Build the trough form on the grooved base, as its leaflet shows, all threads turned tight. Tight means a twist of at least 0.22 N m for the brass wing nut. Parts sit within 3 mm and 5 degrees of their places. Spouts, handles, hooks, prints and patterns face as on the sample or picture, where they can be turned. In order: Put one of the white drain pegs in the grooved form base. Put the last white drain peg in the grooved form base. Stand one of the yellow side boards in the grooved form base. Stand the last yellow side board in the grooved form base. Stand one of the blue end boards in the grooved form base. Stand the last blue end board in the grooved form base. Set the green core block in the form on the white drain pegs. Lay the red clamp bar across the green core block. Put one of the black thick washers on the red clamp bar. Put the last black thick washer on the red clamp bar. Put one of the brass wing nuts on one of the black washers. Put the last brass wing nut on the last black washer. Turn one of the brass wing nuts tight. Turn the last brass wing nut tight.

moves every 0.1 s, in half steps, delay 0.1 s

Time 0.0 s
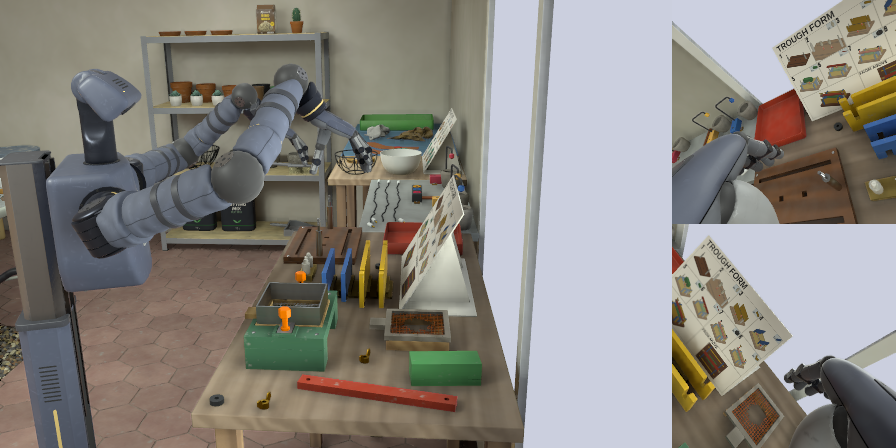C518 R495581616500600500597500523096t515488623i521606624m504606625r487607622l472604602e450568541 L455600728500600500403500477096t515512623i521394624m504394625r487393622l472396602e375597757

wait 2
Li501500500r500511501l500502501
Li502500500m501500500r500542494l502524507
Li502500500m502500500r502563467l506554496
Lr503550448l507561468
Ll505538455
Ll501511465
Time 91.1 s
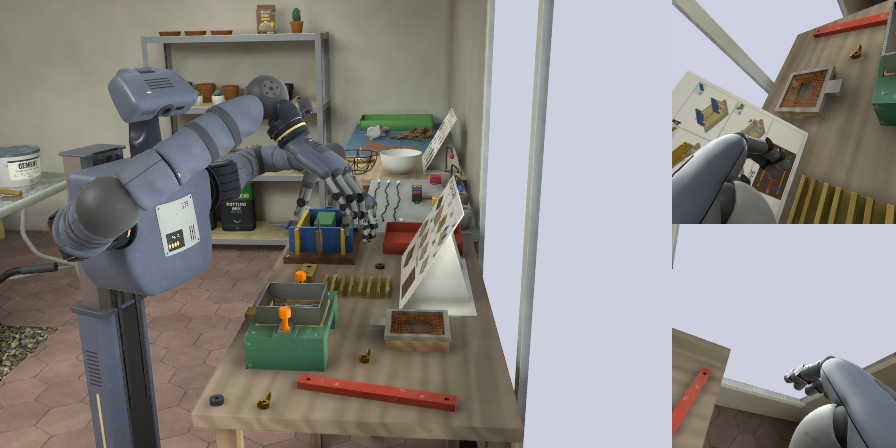C518 R491581521500600500590500457096t515488623i521606624m504606625r487607622l472604602e408568491 L506638668500600502435498576062t515491624i524415625m506415625r490460566l479461559e431600741

L512512393498524499500
L511514392500524500500
L511512392500524500500
L510514394500524500500
L509514396498524499500
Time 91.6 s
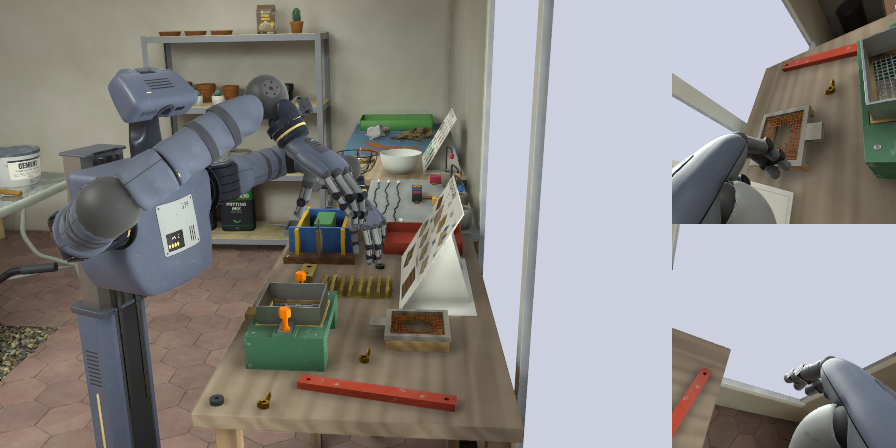C518 R491581521500600500590500457096t515488623i521606624m504606625r487607622l472604602e408568491 L509642639501600502454498589062t515491624i524415625m506415625r490460566l479461559e459597731

L505516393497524501500
Re500500500 L505516393497524501500e581492424
L505518393500524500500
L502518394498524499500
L500520395498524499500
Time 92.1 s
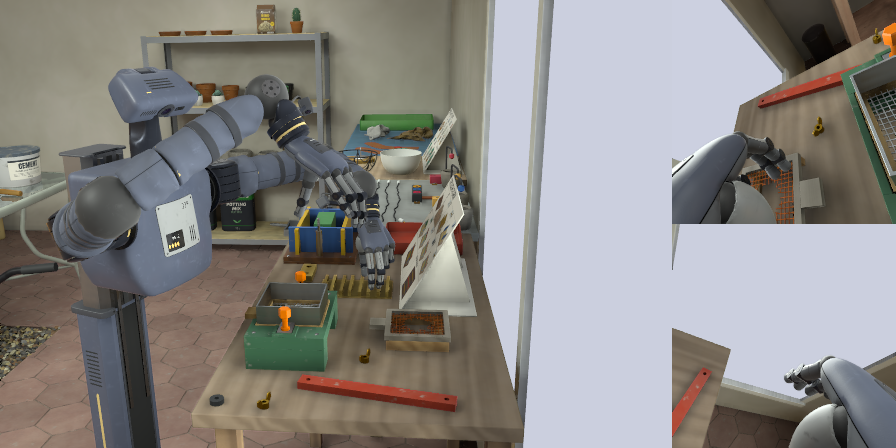C518 R491581521500600500590500457096t515488623i521606624m504606625r487607622l472604602e408568491 L512646610500600502475498597062t515491624i524415625m506415625r490460566l479461559e482595711

L500518395498522499500
L500520395500522500500e550508399
L498522394500524500500e541506398
L497524395498524499500e532512397
L496526397498524499500e522522400
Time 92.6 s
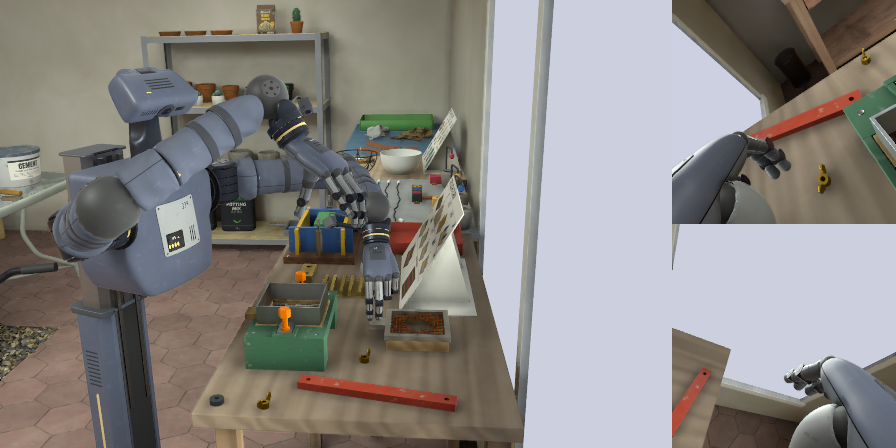C518 R491581521500600500590500457096t515488623i521606624m504606625r487607622l472604602e408568491 L512652581500600502498498600062t515491624i524415625m506415625r490460566l479461559e497597685

L494526396497522501500e516522396
L494528396497522501500
L493530397498522499500
L491532401498522499500
L490538410500520500500
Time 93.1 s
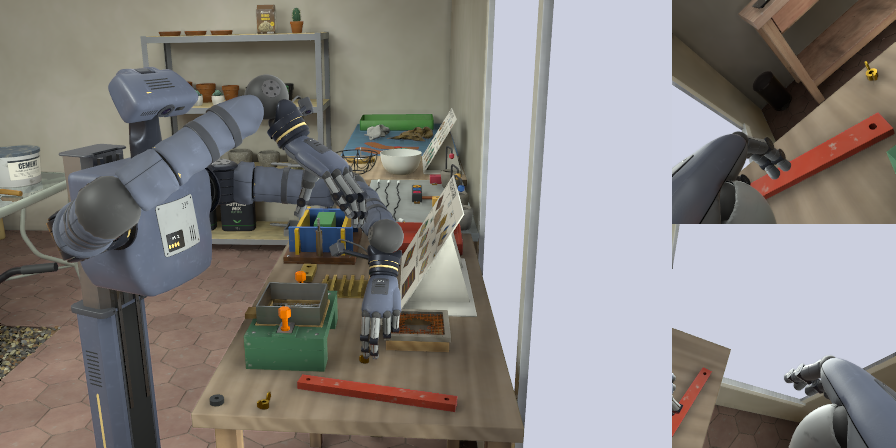C518 R491581521500600500590500457096t515488623i521606624m504606625r487607622l472604602e408568491 L510660553500600500519500598062t515491624i524415625m506415625r490460566l479461559e501604656

L494538432498516499500
L497534457498510499500
L499520480
hold
hold
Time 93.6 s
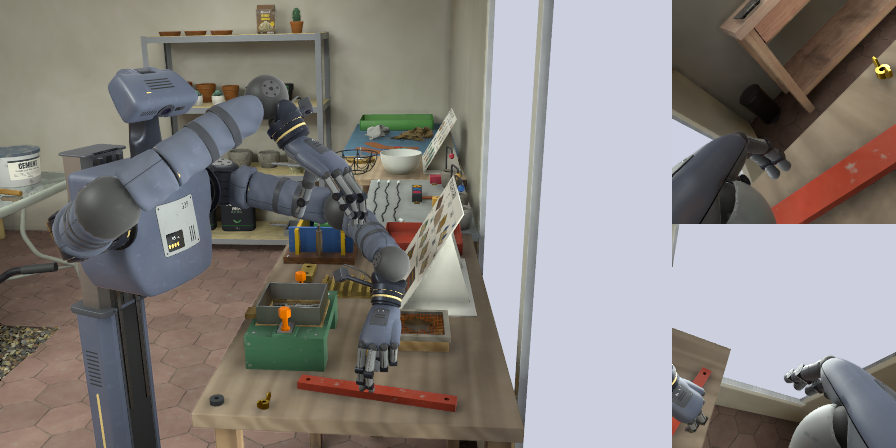C518 R491581521500600500590500457096t515488623i521606624m504606625r487607622l472604602e408568491 L509668539500600500529500596062t515491624i524415625m506415625r490460566l479461559e497611637

hold
L500516500t500495500i500505500m500504500
L498532499t500494500i500506500m500505500e497510498
L497538501m500505500
L500530500t500496500i500505500m500505500
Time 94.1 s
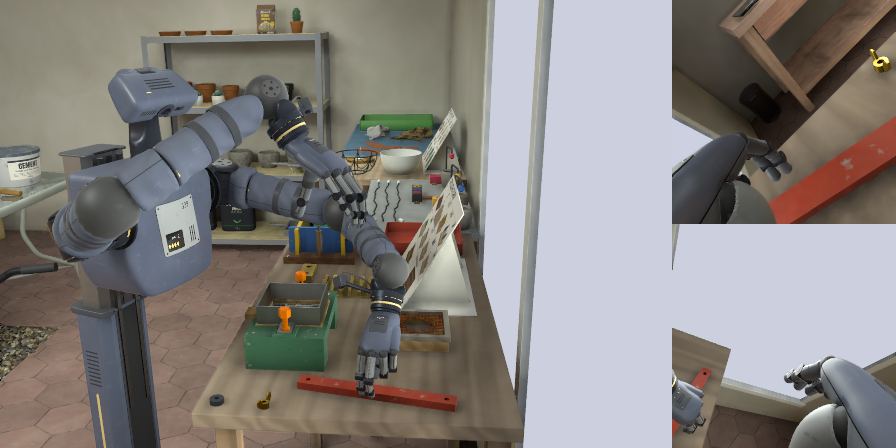C518 R491581521500600500590500457096t515488623i521606624m504606625r487607622l472604602e408568491 L509672539500600500529500596053t515487624i524419625m506419625r490460566l479461559e496613636

L500518500t499500500i500501500m500501500
Lt500492500i499504500m500504499r500499499l500500499
Lt500498500i500502500m500502500r500499500l500500501
Lt500493499i500504499m500505499l500500499
Lt500498500i500503500m500503500r500500501l500500501
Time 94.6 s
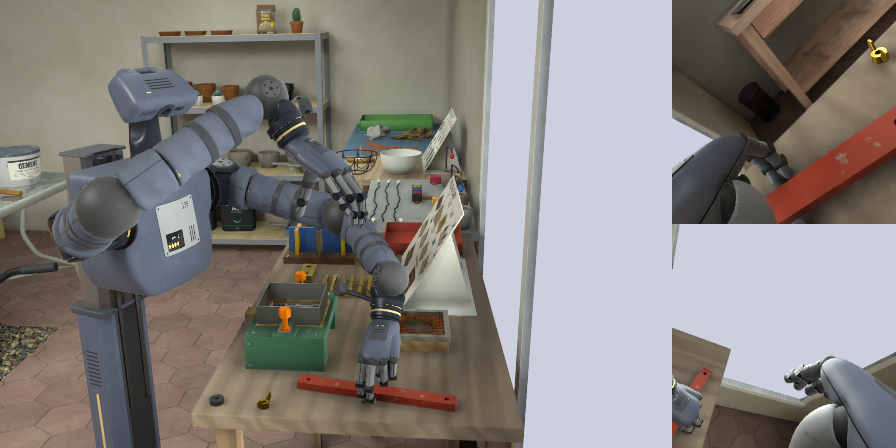C518 R491581521500600500590500457096t515488623i521606624m504606625r487607622l472604602e408568491 L509676539500600500529500596043t515481624i524424625m506423625r490459566l479461559e496615636

Lt500490500i500511500m500511500
Lt500491501m500511501
Lt500499500i500502500m500501500
Lt500493498i499501499m500501498r500500499l500500499
Lt502480494i499506498m500506496r500500497l501500497
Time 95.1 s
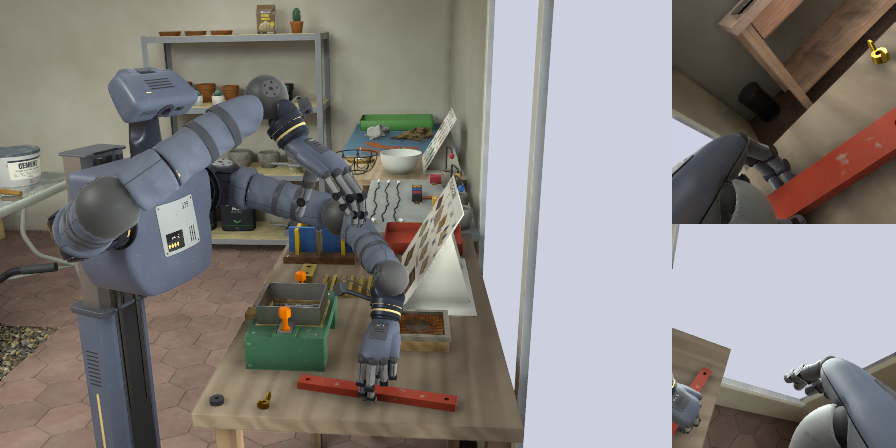C518 R491581521500600500590500457096t515488623i521606624m504606625r487607622l472604602e408568491 L509675539500600500529500596031t515476625i524431625m506431626r490460566l479461560e496615636

Lt503471489i498513496m499512495
Lt503474490r500500497l501500497
L499496502t503473490i498516496m499515495r500500497l501500497
L499478502
L500456500t502473491r500500497l500500498
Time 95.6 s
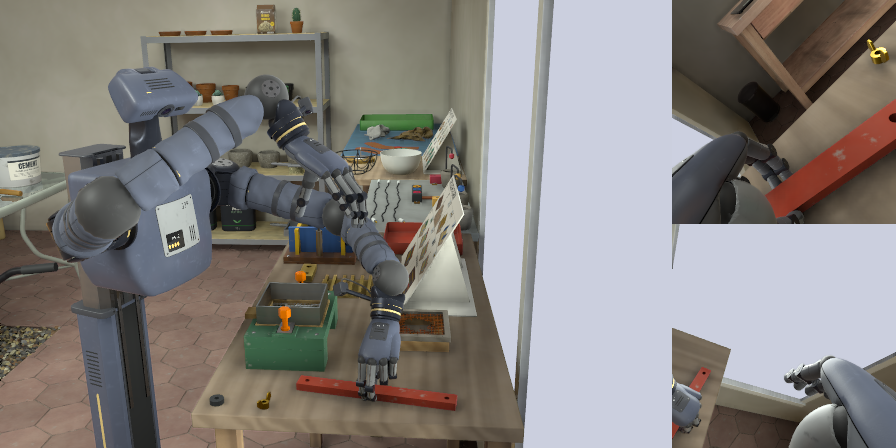C518 R491581521500600500590500457096t515488623i521606624m504606625r487607622l472604602e408568491 L509675539500600500529500596026t516472623i523431625m506431625r491460562l479461555e496615636

L500434500t502473490l500500498
L500416500r499500497l500500498e509454504
L498404499e509444501
L500400500t502472490r500499498l500499498e506444502
L500402500e504448498
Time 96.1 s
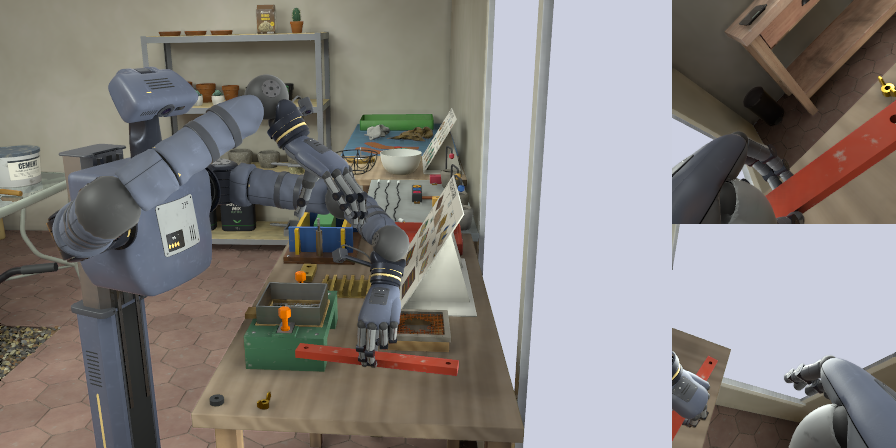C518 R491581521500600500590500457096t515488623i521606624m504606625r487607622l472604602e408568491 L509655539500600500529500596026t515473624i523432625m506432625r490460558l479461553e498605638

L500408500
L497426501r499499499l500499499
L497448501
L500474500
Lr500498499l500499500
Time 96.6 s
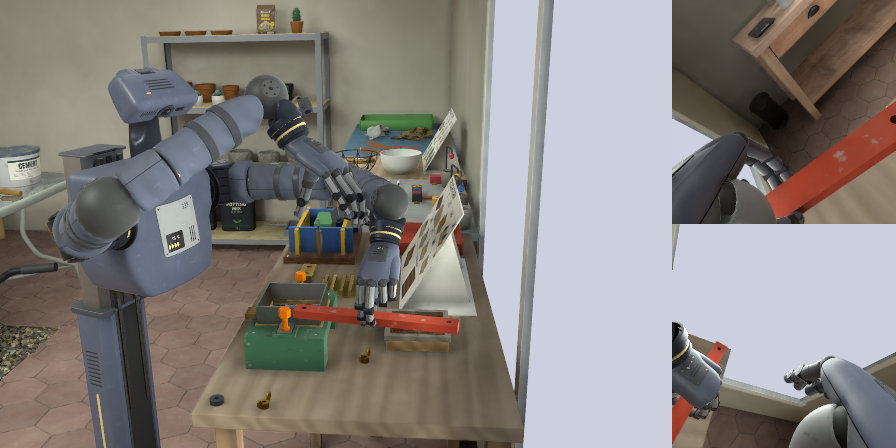C518 R491581521500600500590500457096t515488623i521606624m504606625r487607622l472604602e408568491 L509635539500600500529500596026t515473624i523432625m506432625r490459556l478459551e498594638

hold
hold
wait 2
B497500499
B488500496
B475500491
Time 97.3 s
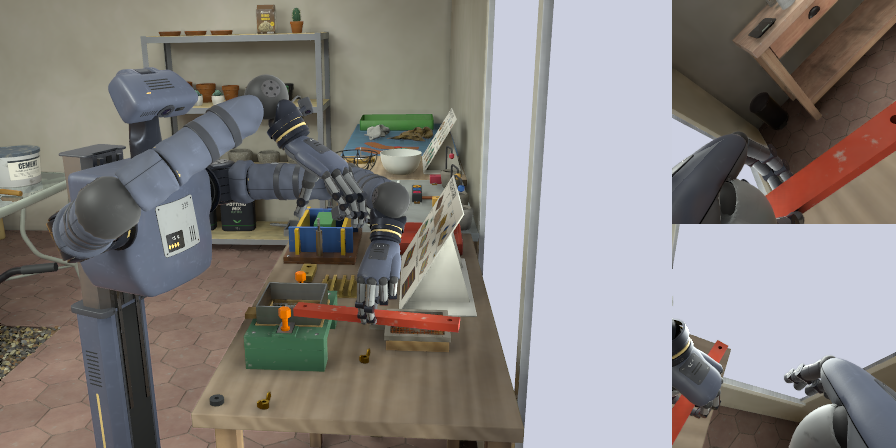C518 R491581521500600500590500457096t515488623i521606624m504606625r487607622l472604602e408568491 L509635539500600500529500596026t515473624i523432625m506432625r490457556l478458551e498594637

B463500486
B453501482
B444501479
L493494503 B438501478
L499498502 B437501477
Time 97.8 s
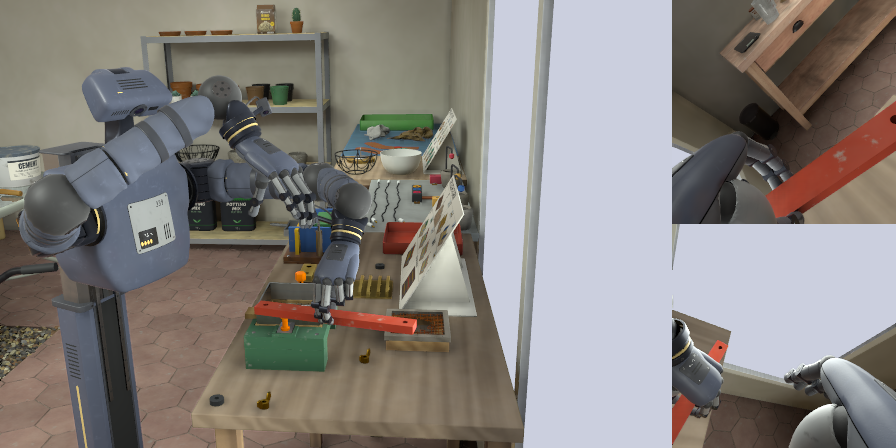C518 R466581524500600500587500452096t515488623i521606624m504606625r487607622l472604602e382568499 L485635541500600500535500594026t515473624i523432625m506432625r490457556l478458551e480594640

Lt501472490 B438501476
B441501477
B447501480
B456501483
B467500488
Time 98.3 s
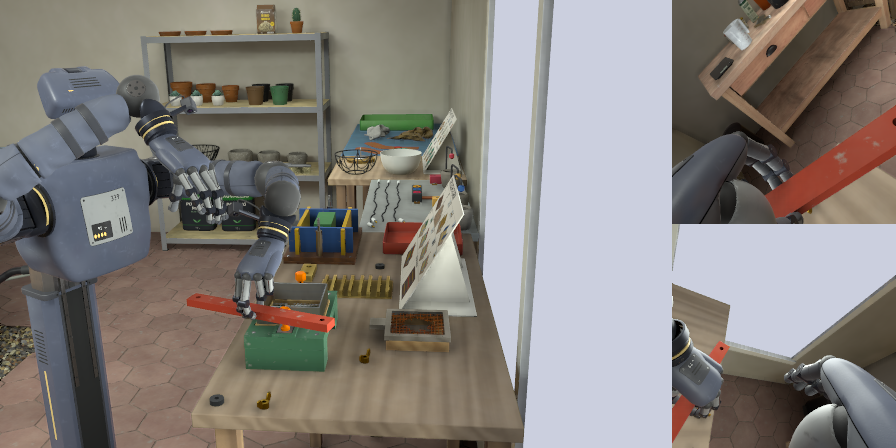C518 R429580532500600500583500444096t515488623i521606624m504606625r487607622l472604602e343568514 L449635548500600500542500591026t514473624i523432625m506432625r490457556l478458551e453594647

B480500493
L508504498
hold
hold
hold
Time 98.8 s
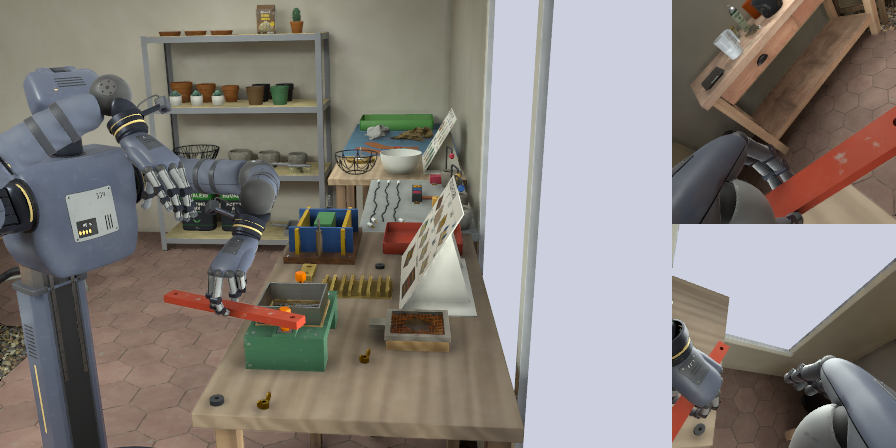C518 R419581535500600500582500442096t515488623i521606624m504606625r487607622l472604602e332568520 L440635551500600500544500590026t514473624i523432625m506432625r490457556l478458551e445594649

hold
hold
hold
hold
L506492520500494500500
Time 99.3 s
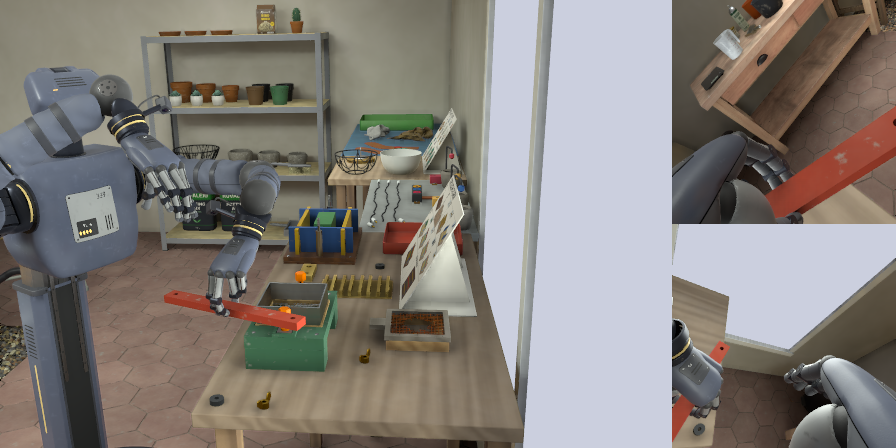C518 R419580535500600500582500442096t515488623i521606624m504606625r487607622l472604602e332568519 L439635551500600500545500590026t514473624i523432625m506432625r490457556l478458551e445594649

L508484546500488500500
L513482575500482500500
L517486595500476500500
L521490602500474500500e524482616
L520492604500474500500e515482615
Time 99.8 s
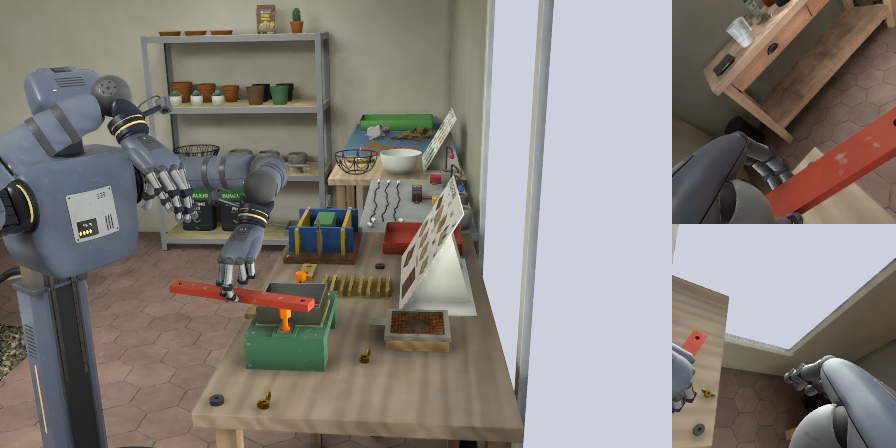C518 R419581535500600500582500442096t515488623i521606624m504606625r487607622l472604602e332568519 L442632565501600500532500595026t514473624i523432625m506432625r490457556l478458551e451592666

L519494603502472501500e506488614
L517496605502472501500e499494612
L519496606502474501500e491496609
L519496606502474501500e483498606
L520498604502474501500e476502606
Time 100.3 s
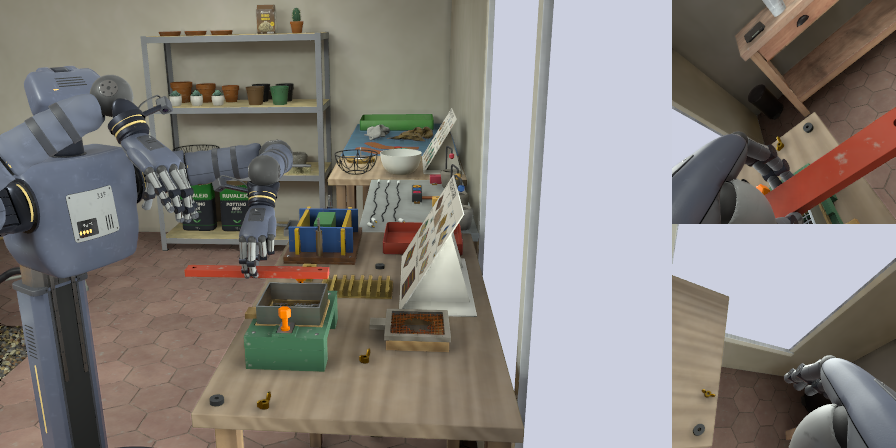C518 R419581535500600500582500442096t515488623i521606624m504606625r487607622l472604602e332568519 L447631593500600500507500600026t514473624i523432625m506432625r490457556l478458551e452589697

L520496604500474500500e468506603
L520498604500472500500t504472490i499515495e460506601
L519498606503472499500
L519498606503474499500
L520498604500474500500
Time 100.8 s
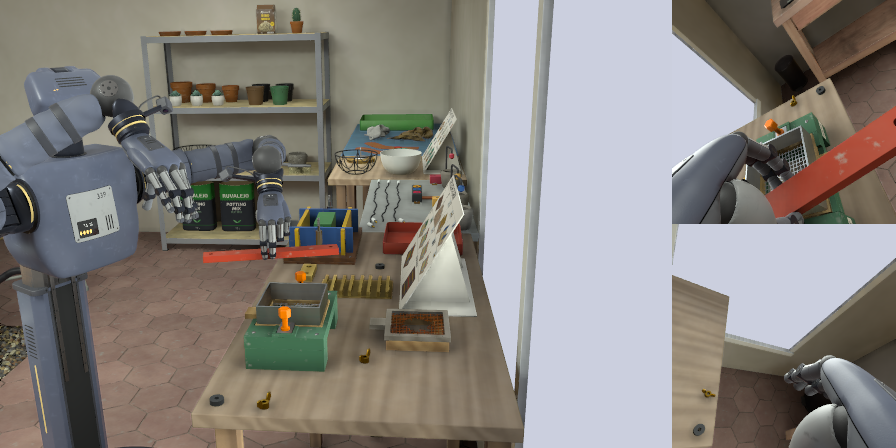C518 R419581535500600500582500442096t515488623i521606624m504606625r487607622l472604602e332568519 L453630622500600500481500598026t515473624i523432625m506432625r490457556l478458551e442591725

L520498604500472500500
L520500604502472501500
L520500604502474501500
L520500604502474501500
L520500604503472499500
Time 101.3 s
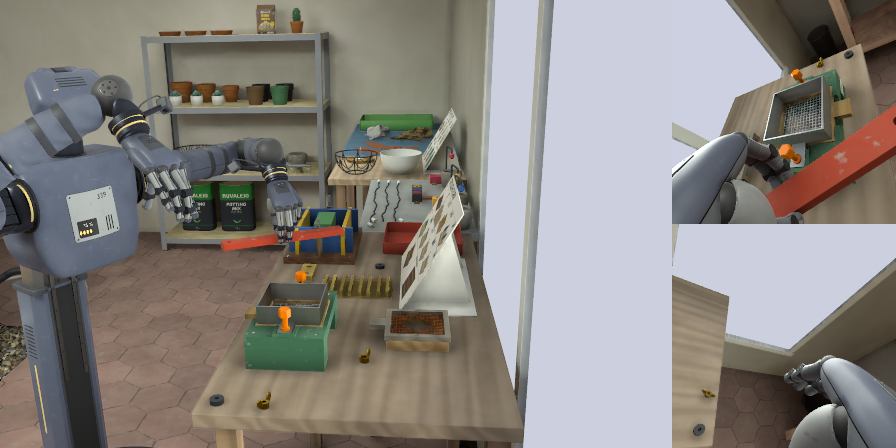C518 R419581535500600500582500442096t515488623i521606624m504606625r487607622l472604602e332568519 L458630651500600500457500590026t515473624i523432625m506432625r490457556l478458551e423596747

L520500604503472499500e423524548
L520500604500474500500
L520500604500474500500
L519502606502472501500
L519502606503472499500e435520522
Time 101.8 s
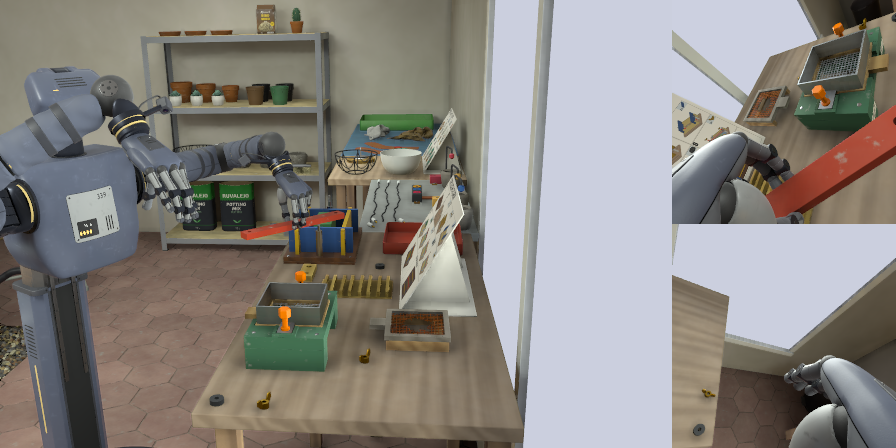C518 R419581535500600500582500442096t515488623i521606624m504606625r487607622l472604602e332568519 L463630679500600500436500577026t515473624i523432625m506432625r490457556l478458551e402602760

L520502604501474498500e437520519
L520502604500474500500e446518513
L520502604502472501500
L520502604503472499500
L520504604501472498500
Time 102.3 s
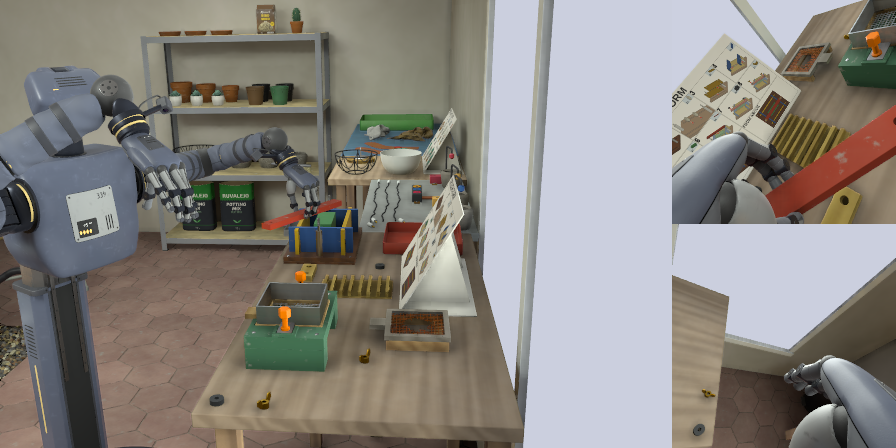C518 R419581535500600500582500442096t515488623i521606624m504606625r487607622l472604602e332568519 L468631708500600500418500557026t515473624i523432625m506432625r490457556l478458551e386606764

L520504604500472500500e468506505
L520504604500474500500e477510502
L520504604501474498500e483508501
L520506604503472499500e487500501
L519508603502472501500e494498501
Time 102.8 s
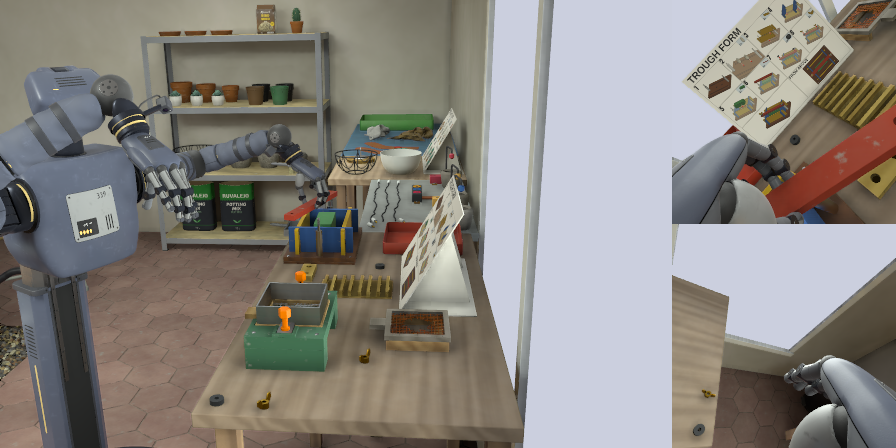C518 R419580535500600500582500442096t515488623i521606624m504606625r487607622l472604602e332568519 L474633737500600500406500535026t515473624i523432625m506432625r490457556l478458551e378608765

L518508600500474500500e497498501
L520510594501476498500e500500500
L516512575503480499500
L509514552503486499500
L505508525501492498500
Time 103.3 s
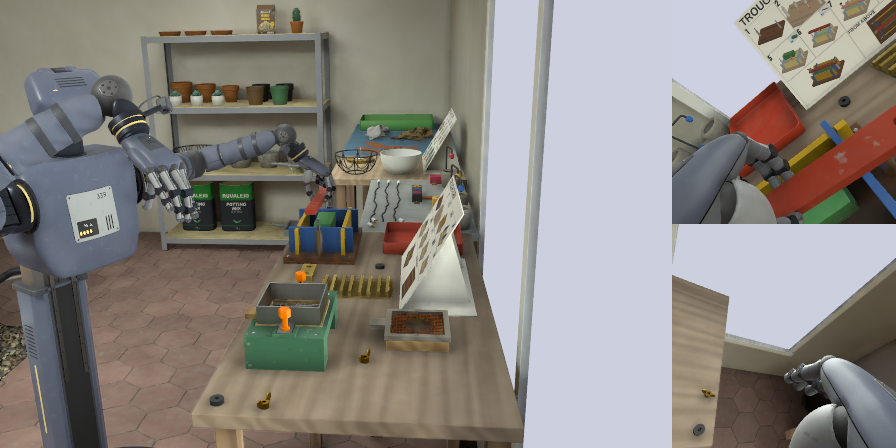C518 R419581535500600500582500442096t515488623i521606624m504606625r487607622l472604602e332568519 L478636762500600501401500512026t515473624i523432625m506432625r490457556l478458551e378607765

L500502507
hold
hold
hold
hold
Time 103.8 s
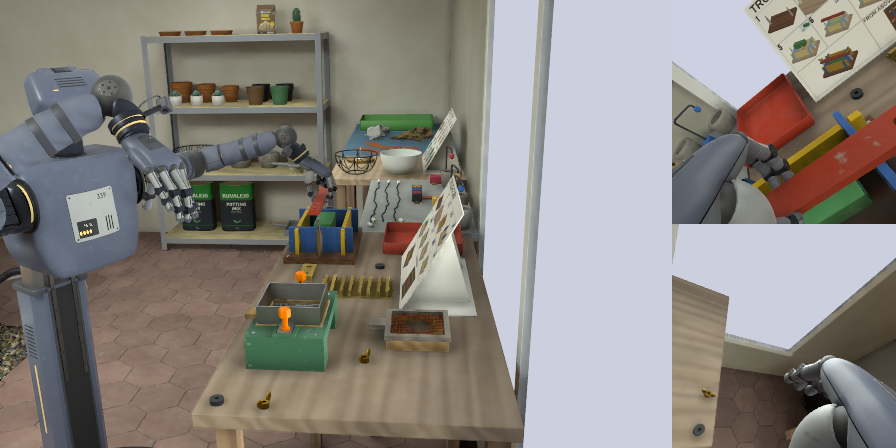C518 R419581535500600500582500442096t515488623i521606624m504606625r487607622l472604602e332568519 L479637766500600501400500509026t515473624i523432625m506432625r490457556l478458551e378607765

L501498498
hold
L499498497
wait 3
L510506499
L518512498500502500500
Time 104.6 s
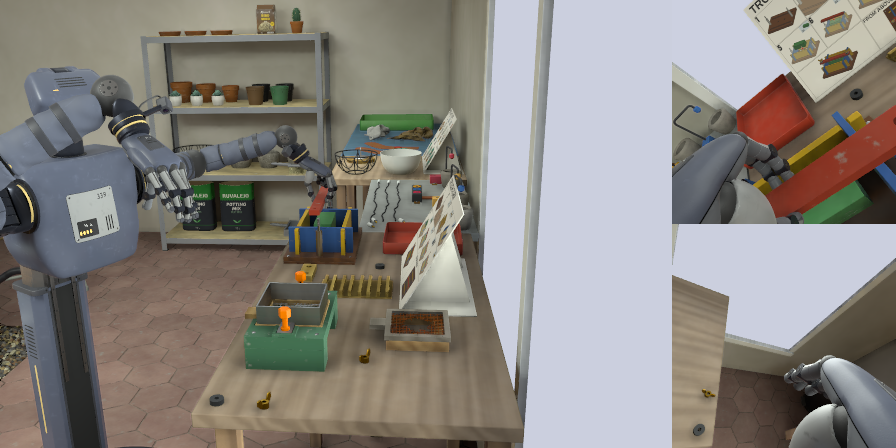C518 R419581535500600500582500442096t515488623i521606624m504606625r487607622l472604602e332568519 L479637765500600501400500509026t515473624i523432625m506432625r490457556l478458551e378607765

L516508498
hold
hold
hold
hold
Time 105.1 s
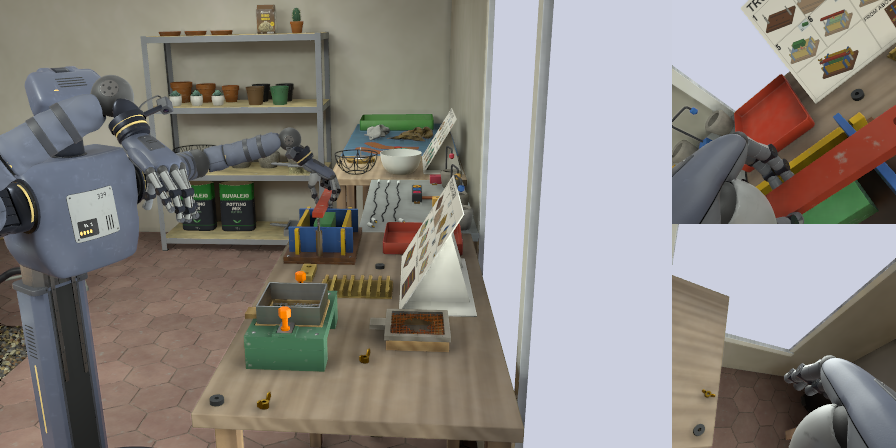C518 R419581535500600500582500442096t515488623i521606624m504606625r487607622l472604602e332568519 L482639765500600501400500510026t515473624i523432625m506432625r490457556l478458551e380607765

L500504500
L500508500
L498510499
L498510499
L498510499
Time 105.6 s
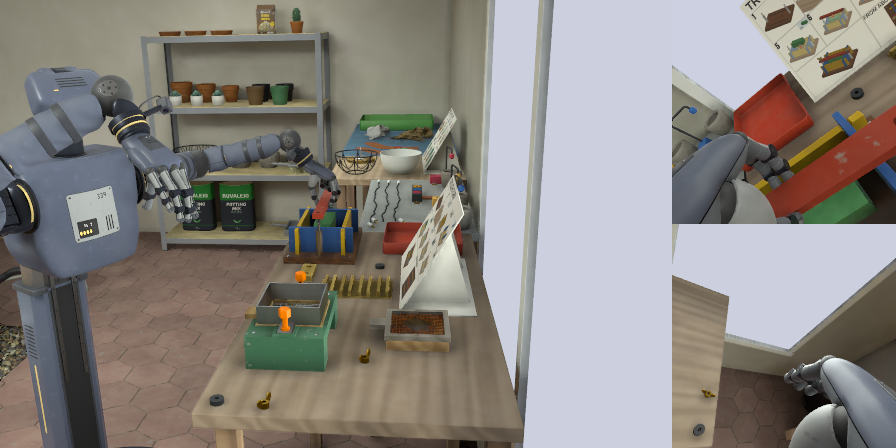C518 R419581535500600500582500442096t515488623i521606624m504606625r487607622l472604602e332568519 L481640765500600501400500510026t515473624i523432625m506432625r490457556l478458551e380607765

L500508500
L500506500
hold
hold
hold
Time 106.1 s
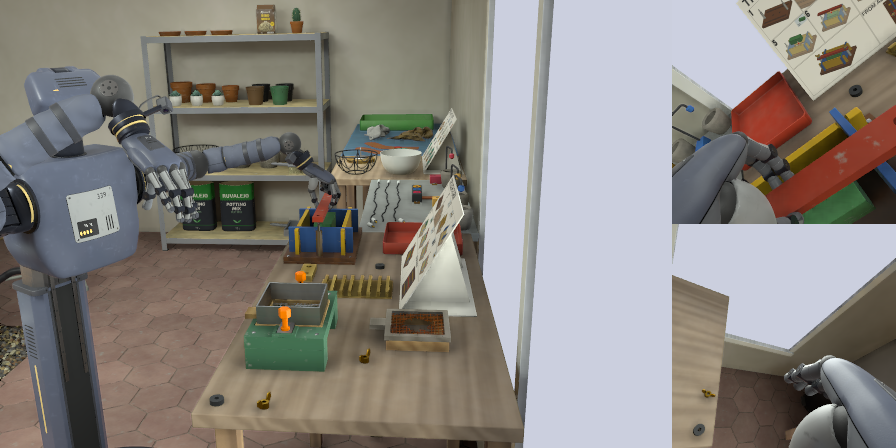C518 R419581535500600500582500442096t515488623i521606624m504606625r487607622l472604602e332568519 L481642765500600501400500510026t515473624i523432625m506432625r490457556l478458551e379608765

L500512500
L500526500
L500530500
L500528500
L498522499
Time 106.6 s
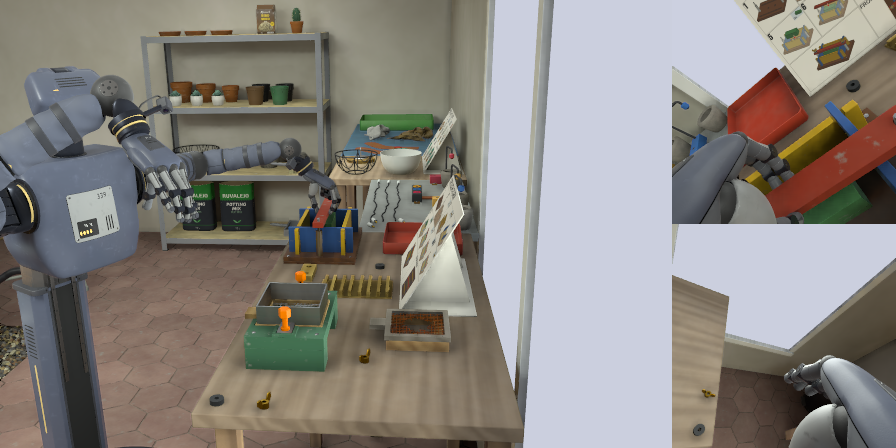C518 R419581535500600500582500442096t515488623i521606624m504606625r487607622l472604602e332568519 L482648765500600501400500510026t515473624i523432625m506432625r490457556l478458551e379608765

L498514499
L500506500
L500502500
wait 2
Lt503479494i499511497m500510497
Lt501493498i500504499m500504499
Lt500501500i500499500m500499500
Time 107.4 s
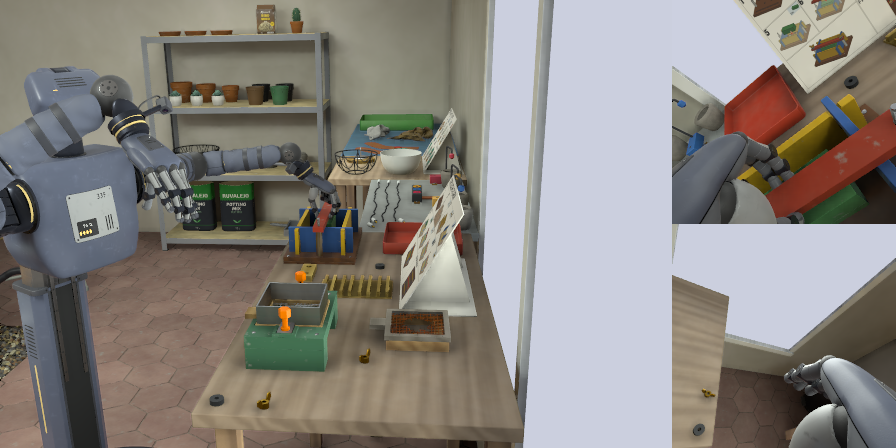C518 R419581535500600500582500442096t515488623i521606624m504606625r487607622l472604602e332568519 L481650765501600501400500510027t515474624i524432625m506432625r490457556l478458551e378609765

Lt500502500i500498500m500498500
Lt500502500i500497500m500497500
Lt500503500i500496500m500496500
Lt500506500i500494500m500495500r500502504l501502503
Lt500505500i500493500m500497500l501503504
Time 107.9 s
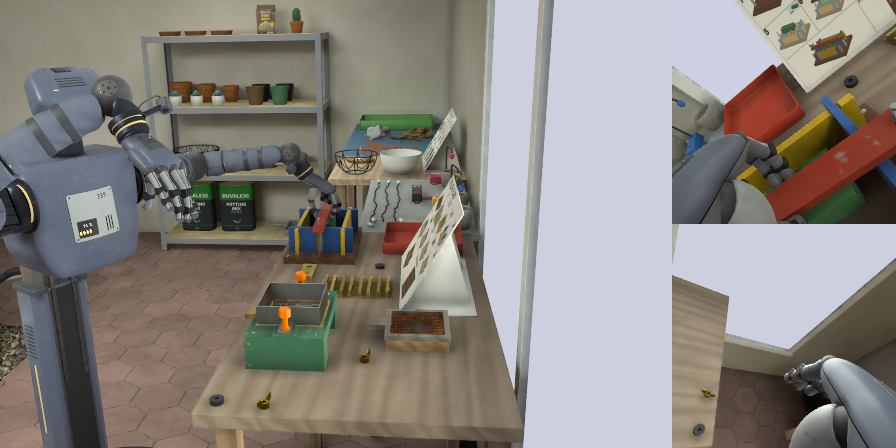C518 R419581535500600500582500442096t515488623i521606624m504606625r487607622l472604602e332568519 L481650765500600501400500510035t515478624i524428625m506428625r490457556l478458551e378609765

Lt500503500i500494500r500502507l500501504
Lr500500504l500501502
Li500500501r500500504l500500502
Li500503500
Lr500500502l500500502
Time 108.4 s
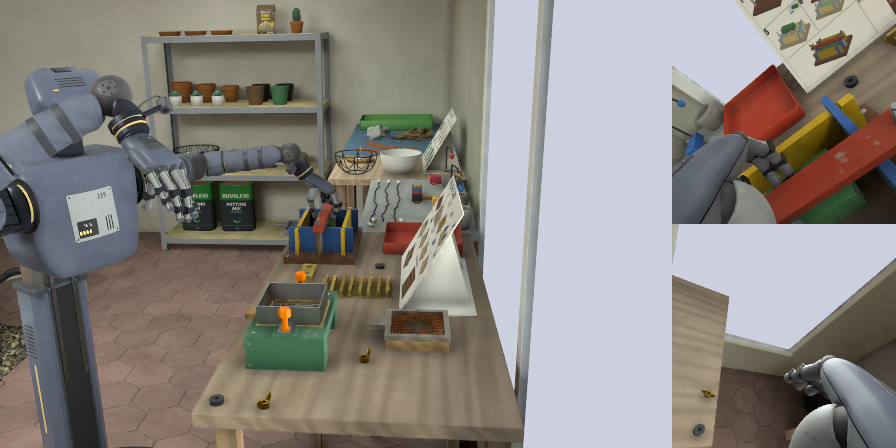C518 R419581535500600500582500442096t515488623i521606624m504606625r487607622l472604602e332568519 L481650765500600501400500510043t515482624i524422626m506425625r490459564l478461556e378609765

Lr500500502
Li500501500l501500502
Lr500501501
L500494500e501508498
L498474499i500501500l500500501
L497452491
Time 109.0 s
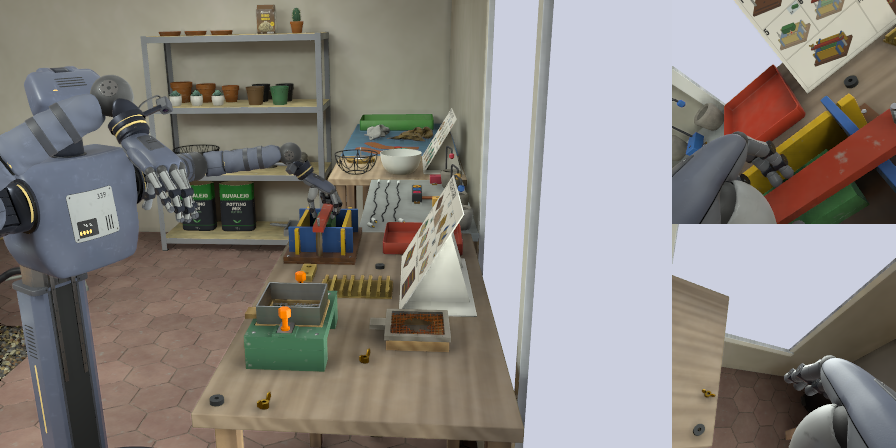C518 R419581535500600500582500442096t515488623i521606624m504606625r487607622l472604602e332568519 L481650765500600501400500510042t515482624i524425625m506425625r490460566l479461559e379609765

L491436466500502500500
L487430439500506500500
L483442417500508500500
L480456403500508500500e502494501
L478468399499508502500e507496500
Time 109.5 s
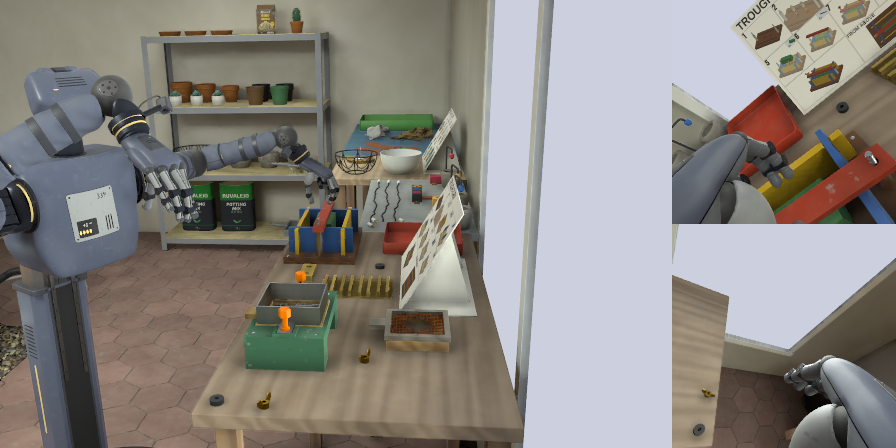C518 R419581535500600500582500442096t515488623i521606624m504606625r487607622l472604602e332568519 L479635753501600501401501513042t515482624i524425625m506425625r490460566l479461559e378606766

L477476396499508502500e510498499
L478480395500508500500e518492498
L477484392500510500500e527494496
L476488394499510502500
L476492394499508502500
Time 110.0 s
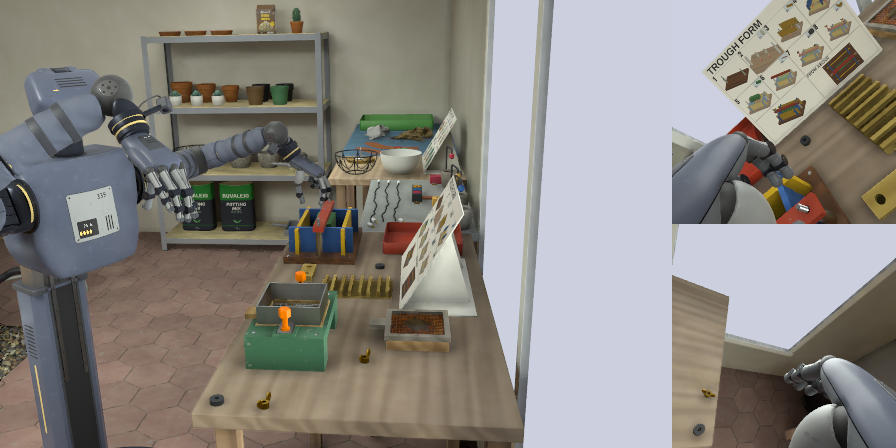C518 R419581535500600500582500442096t515488623i521606624m504606625r487607622l472604602e332568520 L473628725501600502402500521042t515482624i524425625m506425625r490460566l479461559e382605765

L476494394499508502500
L477496392500510500500e554490487
L477496392498510499500e563494481
L476498394497508501500
L476500394499508502500
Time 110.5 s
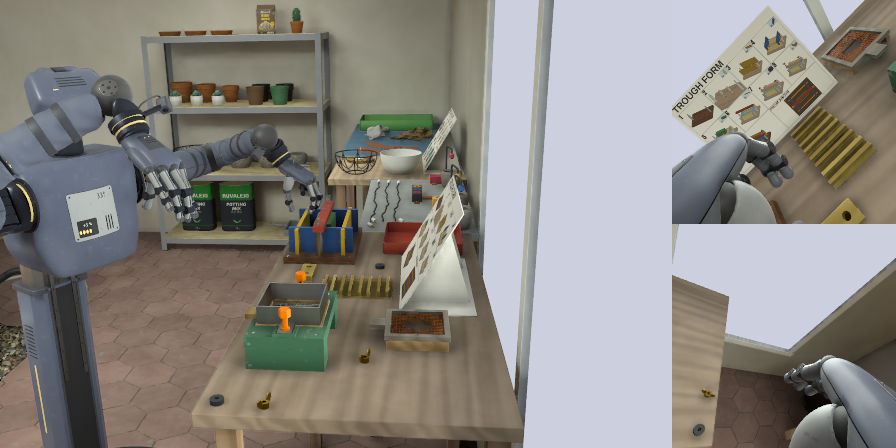C518 R419581535500600500582500442096t515488623i521606624m504606625r487607622l472604602e332568519 L467626696501600501404500529042t515482624i524425625m506425625r490460566l479461559e395602762

L476502394500510500500
L477504392500510500500
L476504394499508502500
L476504394499508502500
L476506394500510500500
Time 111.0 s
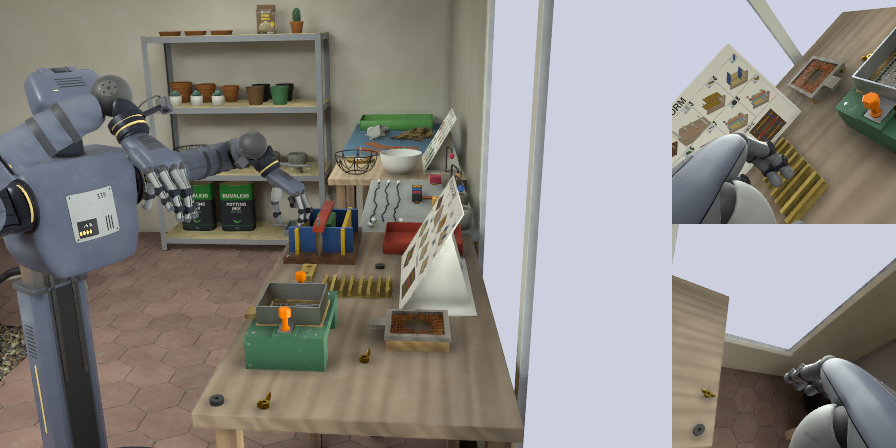C518 R419581535500600500582500442096t515488623i521606624m504606625r487607622l472604602e332568520 L461627667500600501407500536042t515482624i524425625m506425625r490460566l479461559e417597752

L476508394498510499500e581484417
L476510394498508499500e575480411
L476510394500508500500
L476510394500510500500
L476512394499510502500
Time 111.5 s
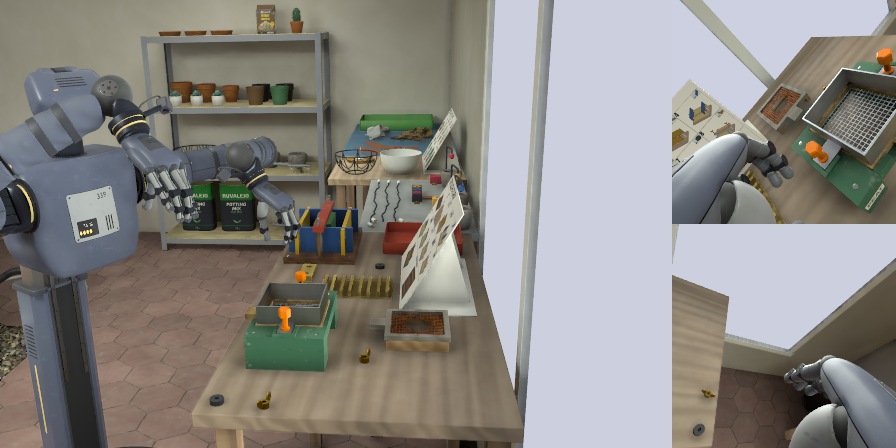C518 R419581535500600500582500442096t515488623i521606624m504606625r487607622l472604602e332568519 L455629638500600501410500544042t515482624i524425625m506425625r490460566l479461559e440592729

L476514394499508502500
L476516394498508499500e535492392
L476516394498508499500
L477516396498508499500
L477518396500510500500
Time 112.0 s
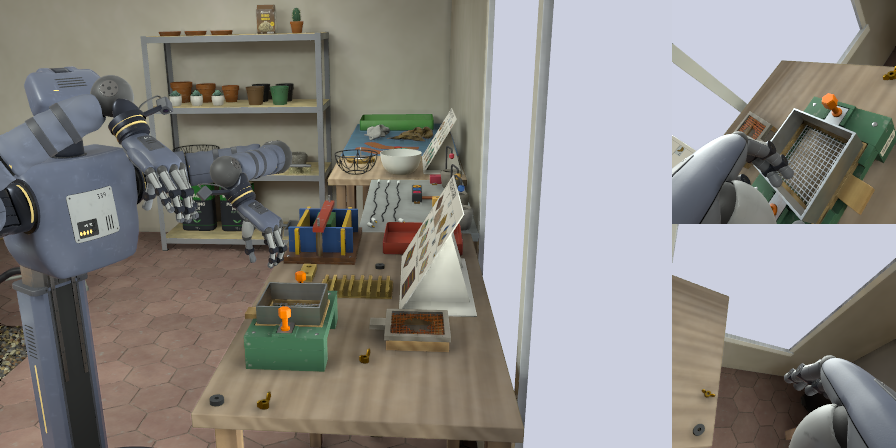C518 R419581535500600500582500442096t515488623i521606624m504606625r487607622l472604602e332568520 L449633609500600501414500551042t515482624i524425625m506425625r490460566l479461559e451591699

L477522396500510500500
L477522396498508499500
L477524396497508501500e490508405
L477526396497508501500e483508405
L476530398498508499500e478514409
